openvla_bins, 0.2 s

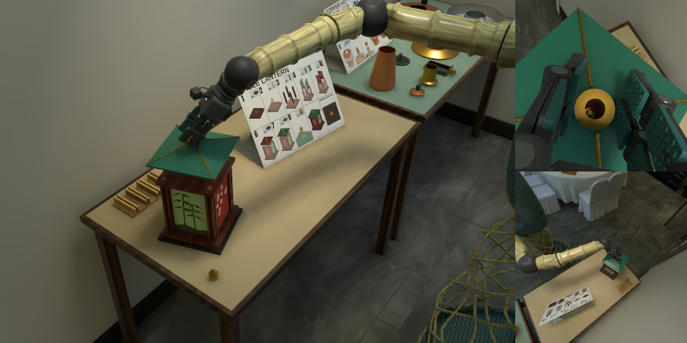R -186 -103 1512, -63 64 44, -11 -63 77, 37. Base. Camera 1222, -1 -78 -63

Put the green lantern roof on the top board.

128 136 135 127 127 128 63 128 128 128
